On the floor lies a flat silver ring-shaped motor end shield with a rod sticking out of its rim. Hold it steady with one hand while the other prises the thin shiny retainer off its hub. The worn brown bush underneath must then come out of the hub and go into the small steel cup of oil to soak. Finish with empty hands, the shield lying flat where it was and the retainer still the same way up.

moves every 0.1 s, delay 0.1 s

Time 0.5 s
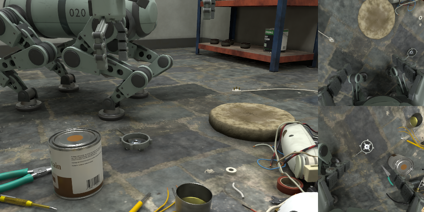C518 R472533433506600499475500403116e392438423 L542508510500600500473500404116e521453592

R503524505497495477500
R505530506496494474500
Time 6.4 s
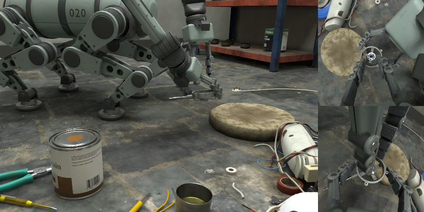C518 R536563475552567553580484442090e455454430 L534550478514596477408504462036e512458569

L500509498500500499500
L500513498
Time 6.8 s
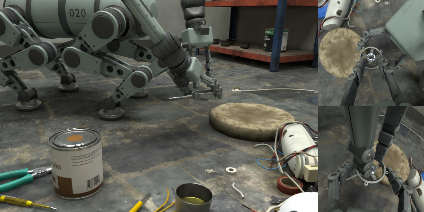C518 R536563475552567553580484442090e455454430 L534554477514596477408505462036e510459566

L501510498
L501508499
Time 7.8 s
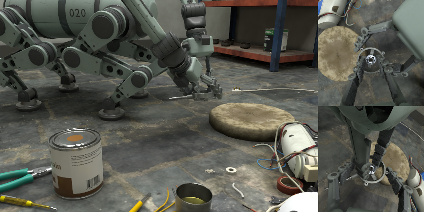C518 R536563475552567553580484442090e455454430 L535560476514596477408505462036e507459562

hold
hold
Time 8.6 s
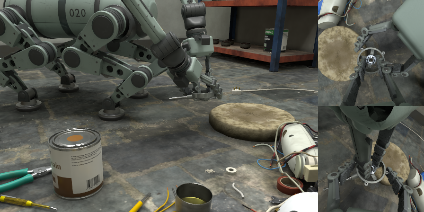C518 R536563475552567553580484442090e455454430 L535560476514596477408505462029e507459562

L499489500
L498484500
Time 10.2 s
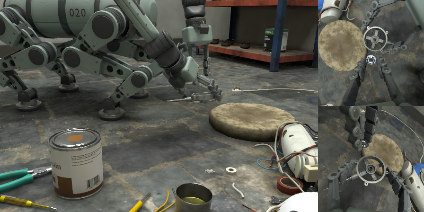C518 R534563465558569544574478437090e448453427 L534554487511598482407504463029e513459574

R489497448492510498500 L501536543506500505500
R489498447492510498500 L500538540506500504500
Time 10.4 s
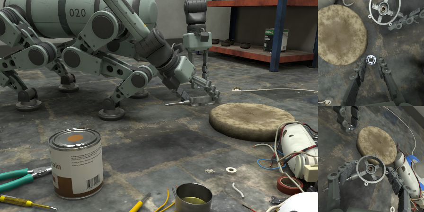C518 R531562454563570535568472432090e441452425 L534560496507599486407502463029e512460578

R489498447492510499500 L501540535506500503500
R490498448492510500500 L501540528505500502500
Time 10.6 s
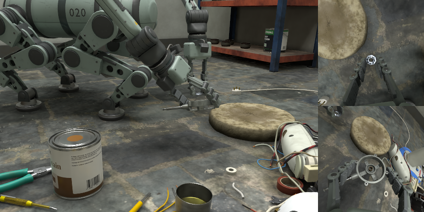C518 R529562442566571526563467429090e436452424 L534569505504600491407500463029e510462579

R490498448492510500500 L501534518
R489499448492510500500 L500527509
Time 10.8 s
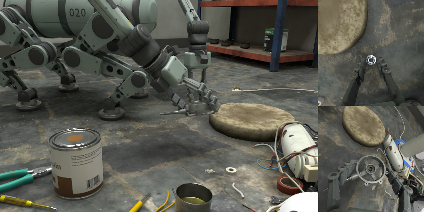C518 R527561431567572516557463427090e432451422 L535578512502600495407500463029e507463576

R489500448492510501500 L500518503
R490500449492511502500 L500510500500500500516
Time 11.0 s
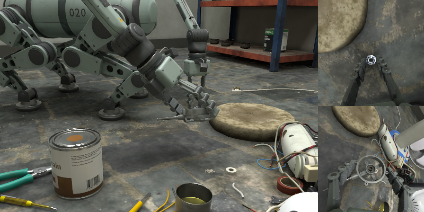C518 R524561419568573507552458425090e429450422 L535584514502600495407500463029e504464571

R500500500500500500500 L500500500
hold
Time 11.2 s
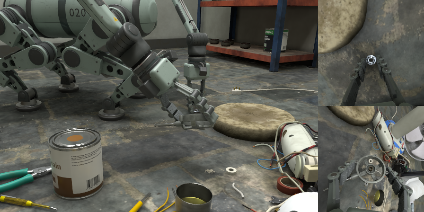C518 R522561407567574497546454424090e428450422 L535586514502600495407500463029e502464567

R503500513
hold
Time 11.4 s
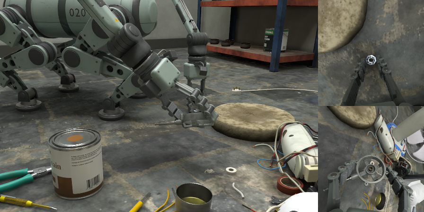C518 R523561413568573501549456424090e428450422 L535586515502600495407500463029e503464569

R500499501
hold
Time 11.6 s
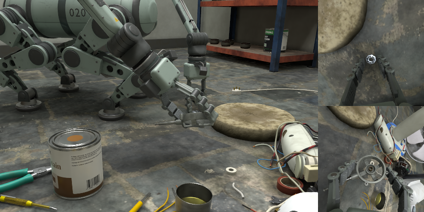C518 R523561413568573502549457424090e428450422 L535586514502600495407500463045e503464568

R500500497 L500497500
R499500492499502500500 L500493500
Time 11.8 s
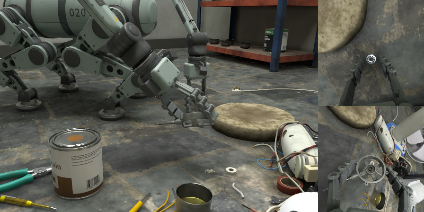C518 R523561413568573502549457425090e428450422 L535586514502600495407500463046e503464569

R497499483497504501500 L501485500
R494499473495506502500 L500476500
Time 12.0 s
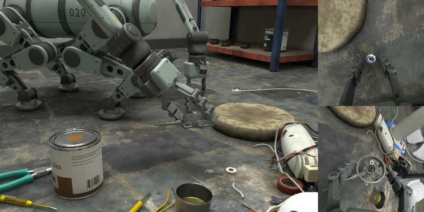C518 R523561411568573501548456424090e428450422 L535584514502600495407500463046e504464571

R492500462494507502500 L500468501
R491500455493509503500 L500461501
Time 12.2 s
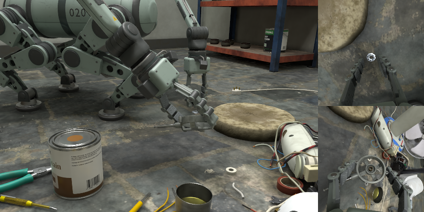C518 R521561406567574495546454424090e428450422 L535579514502600495407500463046e507464577

R491500451493511504500 L500461500
R490502450492512505500 L500466501e514490520
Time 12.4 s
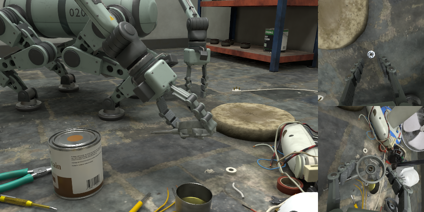C518 R519561396565575487542451423090e429450421 L535571515502600495407500463046e510463585

R489505450492513507500 L500475501
R490507452492515508500 L500484500
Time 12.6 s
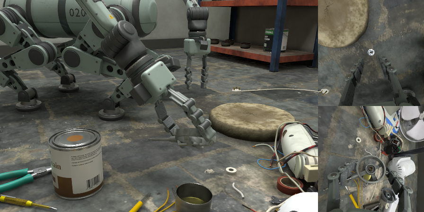C518 R517562384560576477537448423090e431449421 L535563515502600495407500463046e513461590

R492509459492516509500 L500492499
R494511471493515510500
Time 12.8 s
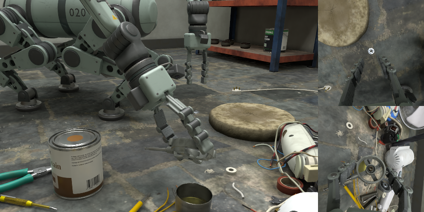C518 R515563374553578467531446422090e437449421 L534559515502600495407500463046e514460591

R497509482495512508500
R499505492497508505500 L500500500
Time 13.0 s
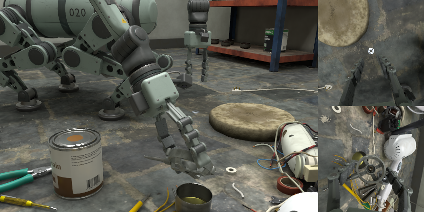C518 R513566367543580457526444422090e445450423 L535558515502600495407500463045e515459592

R500503498499504503500
hold
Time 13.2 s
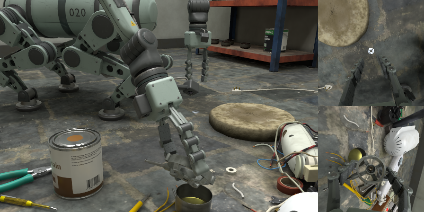C518 R513567364537580452523443421090e450450425 L534558515502600495407500463046e515459592

hold
R500500501
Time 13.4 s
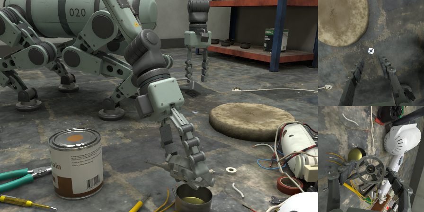C518 R513568364535580452523443421090e451451426 L534558515502600495407500463045e515459592

R500500501499498502500
R501501500498495503500
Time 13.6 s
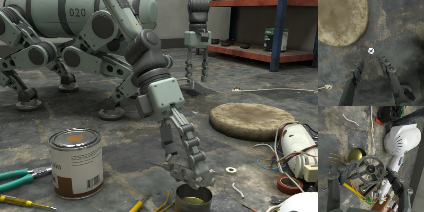C518 R513568364535580452523443421090e451451426 L535558515502600495407500463045e515459592

R502502500496491505500
R502503501494487507500
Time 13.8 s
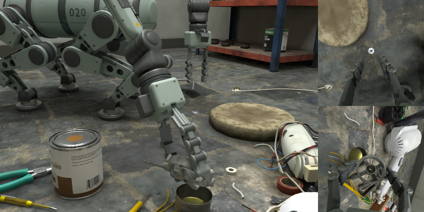C518 R513568364535580452527442423090e452451426 L535558515502600495407500463045e515459592

R503503501493485509500
R504504501492483511500
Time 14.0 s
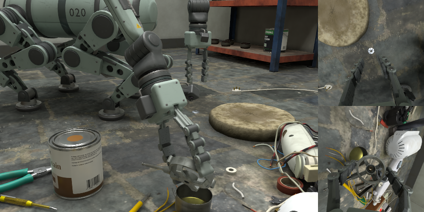C518 R514568365535580452537441429090e453451427 L535558515502600495407500463045e515459592

R504503501491482511500
R503502501491482511500
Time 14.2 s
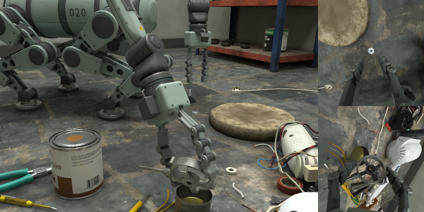C518 R515569365535580452551440438090e456452429 L535558515502600495407500463045e515459592

R503501501492482510500
R503501501492482510500
